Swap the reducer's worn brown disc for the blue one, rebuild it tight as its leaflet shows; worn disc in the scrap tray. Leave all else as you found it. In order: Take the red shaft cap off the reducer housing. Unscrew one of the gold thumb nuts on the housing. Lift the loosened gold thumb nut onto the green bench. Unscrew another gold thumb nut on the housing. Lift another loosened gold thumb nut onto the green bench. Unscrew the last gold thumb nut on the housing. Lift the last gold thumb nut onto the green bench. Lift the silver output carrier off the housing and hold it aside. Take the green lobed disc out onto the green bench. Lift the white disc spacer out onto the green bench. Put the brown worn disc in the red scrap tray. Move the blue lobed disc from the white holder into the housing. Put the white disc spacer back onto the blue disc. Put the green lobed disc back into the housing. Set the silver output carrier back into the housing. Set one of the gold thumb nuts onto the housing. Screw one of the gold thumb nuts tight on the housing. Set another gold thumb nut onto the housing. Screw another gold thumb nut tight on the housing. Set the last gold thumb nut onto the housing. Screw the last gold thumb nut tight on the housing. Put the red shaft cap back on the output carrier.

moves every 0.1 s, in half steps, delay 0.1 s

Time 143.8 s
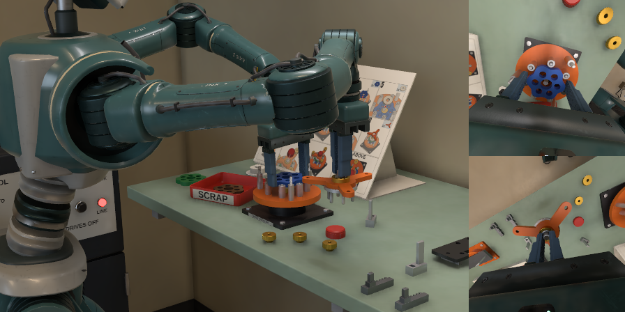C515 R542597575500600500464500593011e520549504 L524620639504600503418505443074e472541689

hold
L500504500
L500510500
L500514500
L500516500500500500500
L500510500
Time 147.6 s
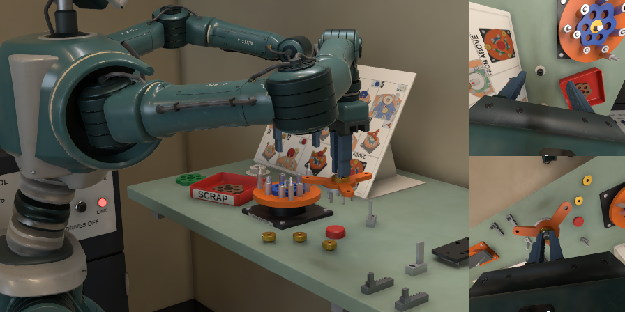C515 R542597575501600500464500593011e520549504 L532613675500600500405500470076e463544701

L506588514501522499500
L501570501501516499500
L501544499
hold
L500504500
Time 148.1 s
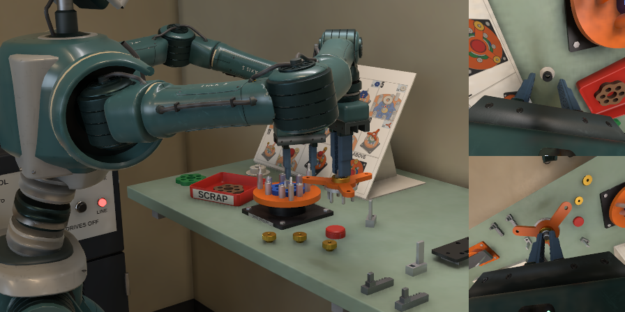C515 R542597575500600500464500593011e520549504 L533632680500600500401500486046e464555702

hold
L499498501500502500500
hold
hold
hold
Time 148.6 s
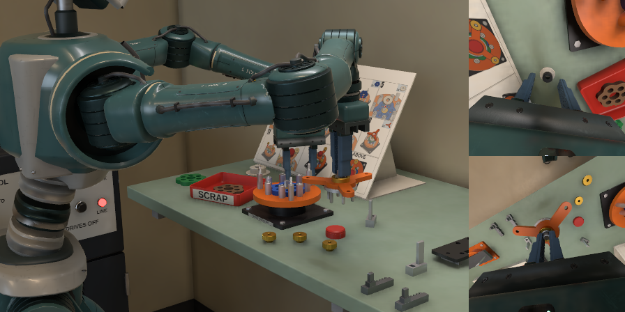C515 R542597575500600500464500593011e520549504 L533632680500600500401500487046e464555702

L500502497
L500506497
L499516499
L500524500
L500528500e506506494
L500524500
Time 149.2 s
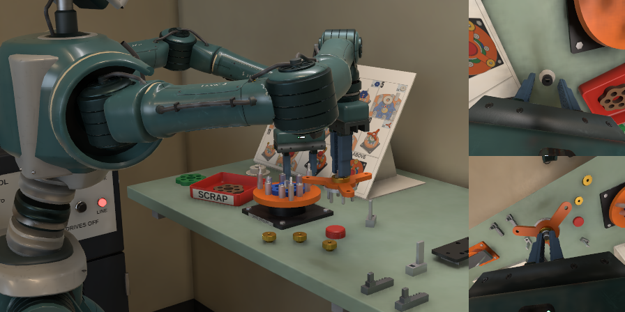C515 R542597575500600500464500593011e520549504 L533636680500600500401500487046e465556701

L500514500
hold
hold
L500498500500500500480
hold
hold
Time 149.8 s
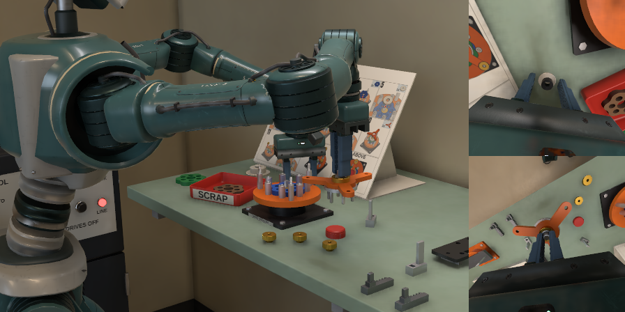C515 R542597575500600500464500593011e520549504 L533638680500600500401500487045e465557701

hold
L500500500
hold
hold
L500500500500500500490
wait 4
L500482500500498500500
L500462500
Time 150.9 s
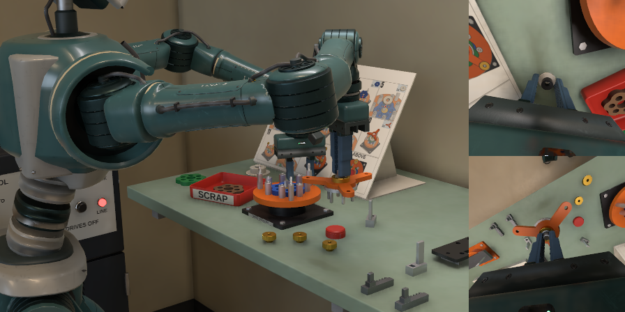C515 R542597575500600500464500593011e520549504 L533638680500600500401500486032e466557701

L500438500500494500500
L496424499500488500500
L497410494500484500500
L496410484500484500500
L490424462500484500500
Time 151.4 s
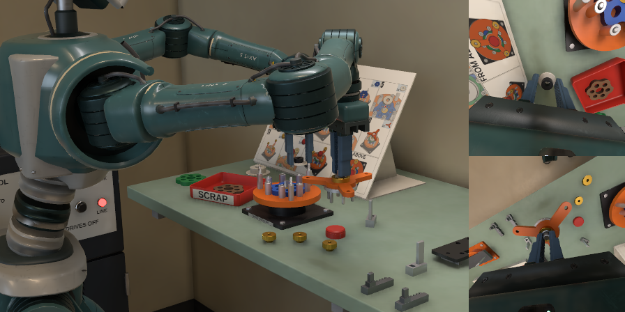C515 R542597575500600500464500593011e520549504 L533620679500600501403501477032e463549702

L483446438499484501500
L479470422499484501500
L476488414500484500500
L477498410500484500500e518482476
L477502410500484500500e523484472
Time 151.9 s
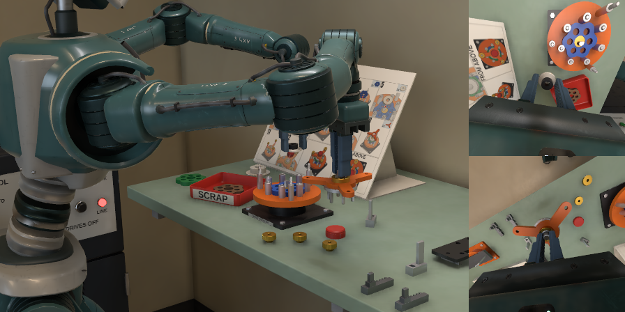C515 R542597575500600500464500593011e520549504 L528610661500600501407501463032e464541700

L477506410499484501500e524484467
L477510415499484501500e524490467
L484520439500488500500e520504477
L491532466499492499500e516514487
L496538487
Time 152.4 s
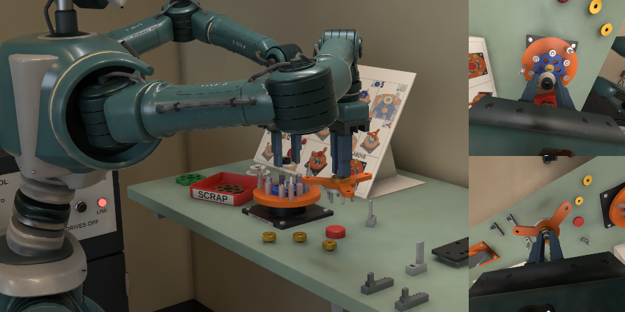C515 R542597575500600500464500593011e520549504 L523613641500600501412501452032e470539692

L499532496
L500518500
hold
hold
hold
hold
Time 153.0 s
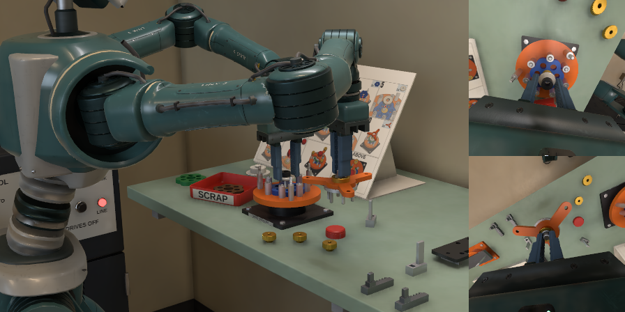C515 R542597575500600500464500593011e520548504 L523618640500600500413500451032e471542691

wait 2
L500502500500498500500
L501504501
L501508501
L500512500
L499514499
L500514500
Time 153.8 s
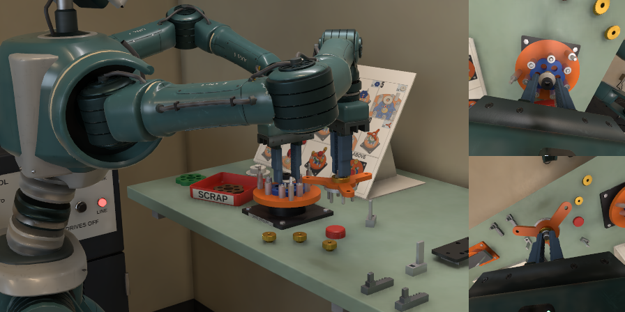C515 R542597575500600500464500593011e520548504 L523620640500600500413500450032e472543691

L500518500
L500514500
L500508500
hold
hold
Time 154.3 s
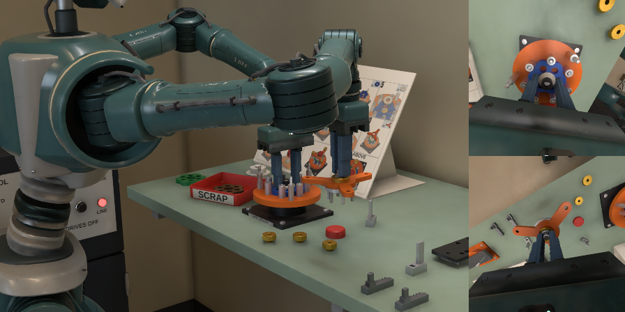C515 R542597575500600500464500593011e520548504 L523623640500600500413500450032e472544691

L500500500500500500510
hold
hold
L500500500
L500488500
L500468500
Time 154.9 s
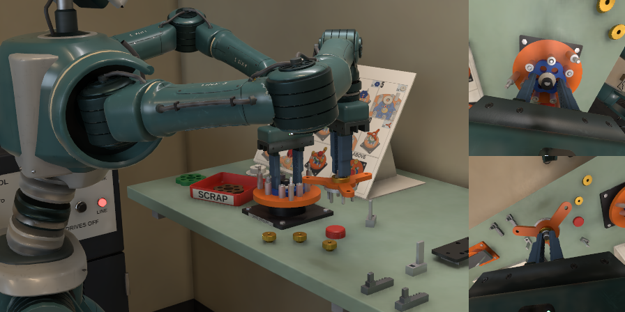C515 R542597575500600500464500593011e520548504 L523623640500600500413500450042e472544691

L497448503
L490440510500502500500
L475448531500504500500
L452470560500508500500
L434488581500512500540
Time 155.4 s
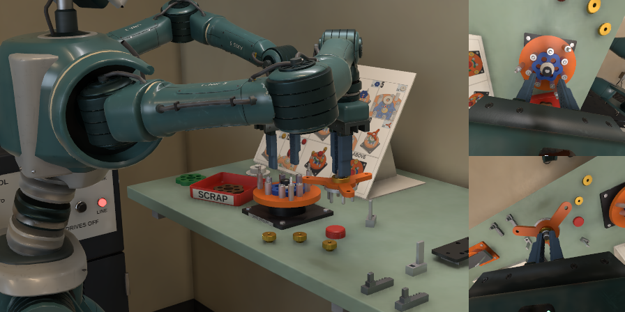C515 R542597575500600500464500593011e520548504 L521611643500600500413500452042e468539694

L428496586500512500540e417496570
L428498586501512501539e411498564
L428500586501512501500e410506557
L428502586501512501500e401512554
L428500586499512501500e397516547
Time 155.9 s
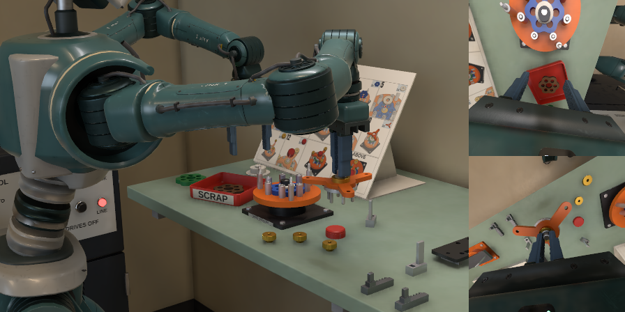C515 R542597575500600500464500593011e520549504 L503610665501600500408501461073e446538712

L428500586499512501500
L428500586501514501500
L430502585501514501500
L430504585501512501500
L432518582500510500500
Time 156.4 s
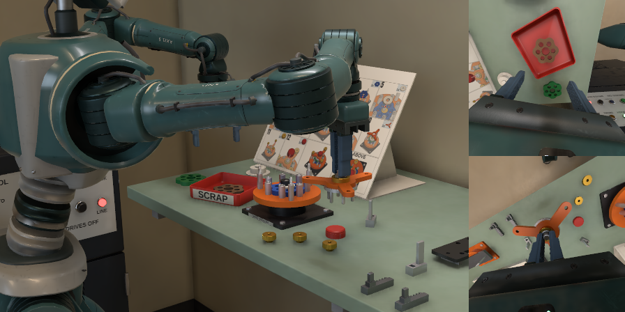C515 R542597575500600500464500593011e520549504 L484610688501600500404501472085e417545722

L437536578500512500500
L449562565501512501500
L465584547501512501500
L480586526501510501500
L492570511500506500500
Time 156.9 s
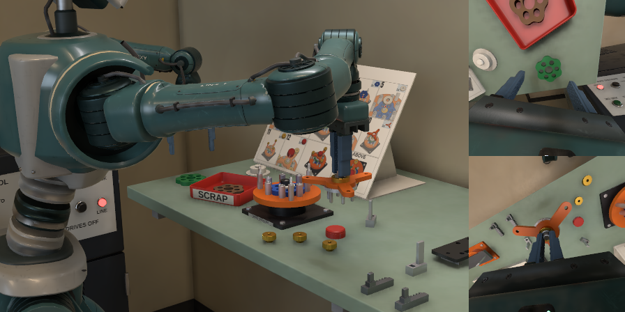C515 R542597575500600500464500593011e520549504 L470622706500600500402500483085e397556722

L497544503501504499500
L499520501
L500504500
hold
hold
hold
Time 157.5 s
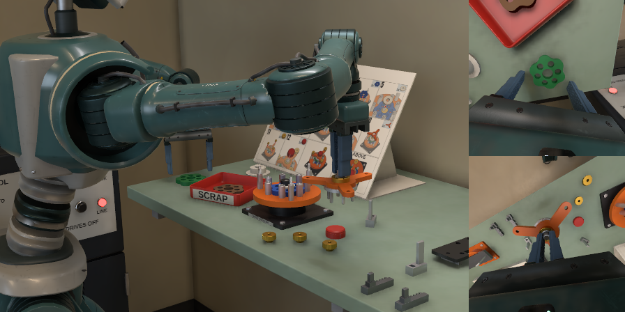C515 R542597575500600500464500593011e520549504 L469632707500600500401500486085e397557722

L500500500
L500504500
L500514500
L500520500
L500524500
L499522499
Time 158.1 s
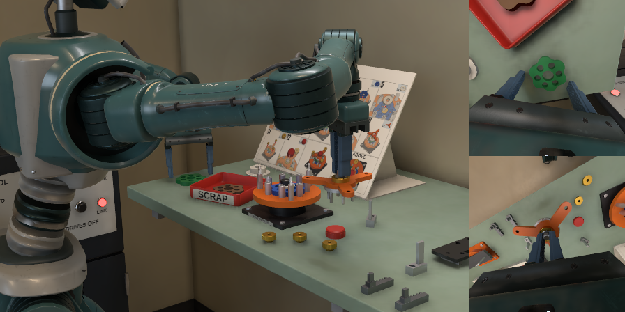C515 R542597575500600500464500593011e520549504 L469635707500600500401501486085e398557722

L499514499
L500504500
hold
L500500500500500500483
hold
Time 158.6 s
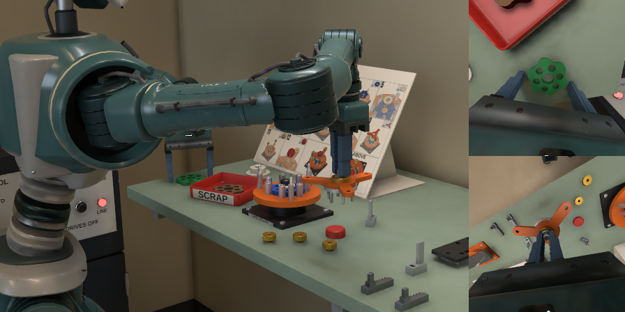C515 R542597575500600500464500593011e520549504 L469638707500600500401500486085e399558722

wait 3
L500500500500500500491
hold
hold
L500478500
L499454499
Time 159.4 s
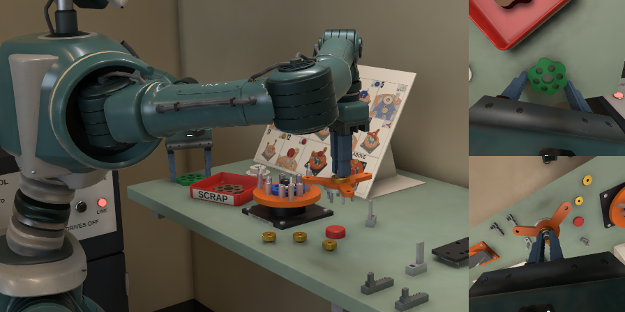C515 R542597575500600500464500593011e520549504 L469637707500600500401500486074e399558722

L500428497
L504410493
L518406479
L531414463
L545436443e562462505
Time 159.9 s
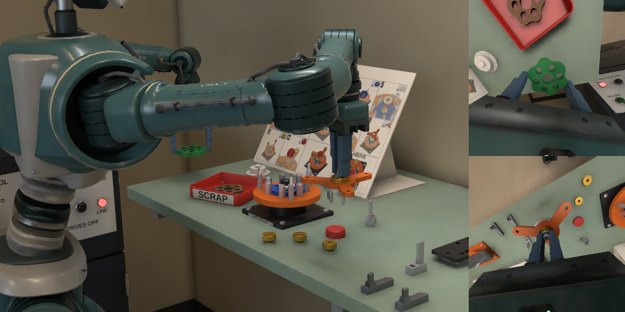C515 R542597575500600500464500593011e520549504 L471617704501600500401501486074e397556722

L555458431e582458503
L563478425e596460497
L566492422e600462490
L566498419e602468483
L566498419
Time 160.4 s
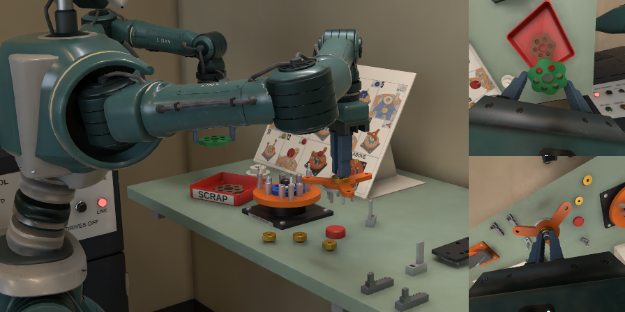C515 R542597575500600500464500593011e520549504 L487609686500600501401500486074e418546722

L566500419
L569500419
L568500421
L566500419500500500500e590484449
L568500421
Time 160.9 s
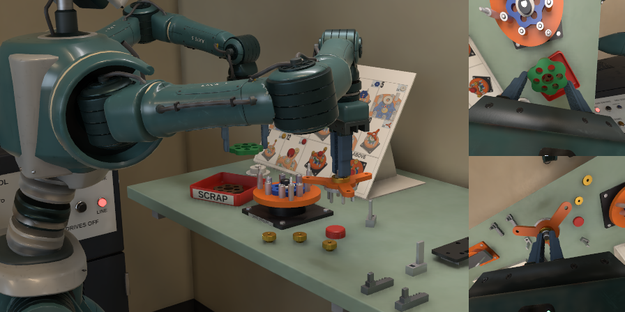C515 R542597575500600500464500593011e520548504 L504609664500600500401500486074e445541713

L568500421
L566504422
L559510429
L541520450
L521530476
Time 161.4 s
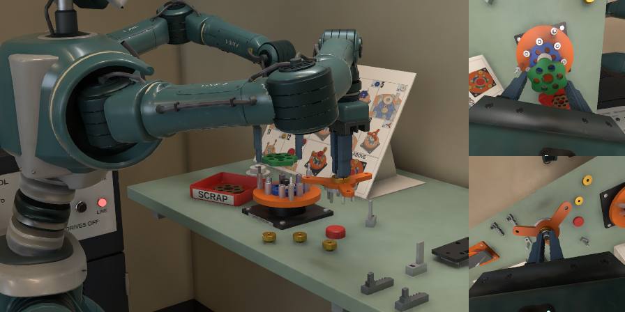C515 R542597575500600500464500593011e520549504 L521611644499600501401499486074e466541697

L507534493
L501528499
L500516500
L499506501
hold
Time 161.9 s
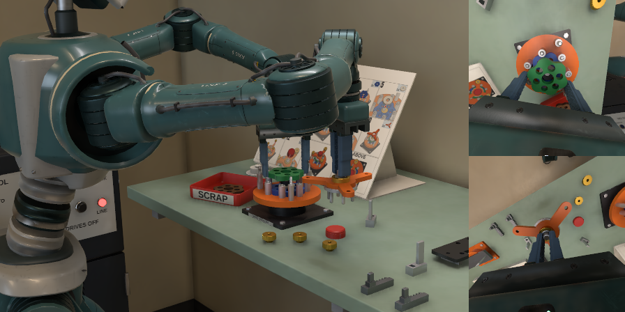C515 R542597575500600500464500593011e520549504 L523617642500600500401500486074e470544694

hold
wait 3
L501502501500500497500
L501504501500500494500
L499506501501500493500
L499506501501500493500
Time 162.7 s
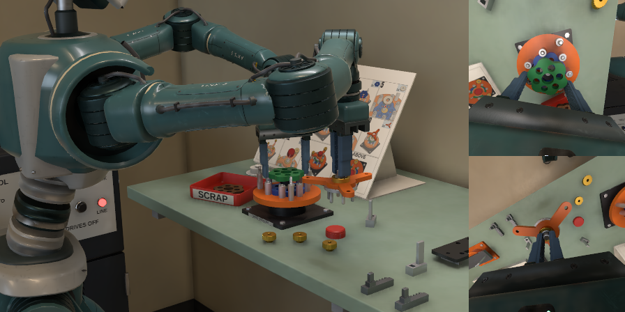C515 R542597575500600500464500593011e520549504 L523618643502600500401502486074e469545694

L500506500
L500504500
L497502500
L496502499
hold
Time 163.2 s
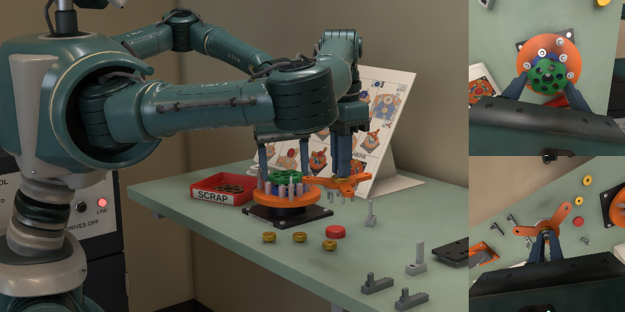C515 R542597575500600500464500593011e520549504 L522619643505600501401505486074e469545695

L500504500
L501504501
L503502503
L504502501
L504504501
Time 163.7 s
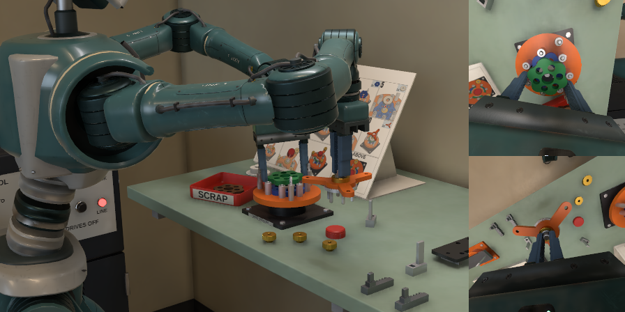C515 R542597575500600500464500593011e520549504 L522620643505600501401505486074e469545695

L503504500500500503500
L500506500499500504500
L500510500500500506500
L497510500500500506500
L497506500
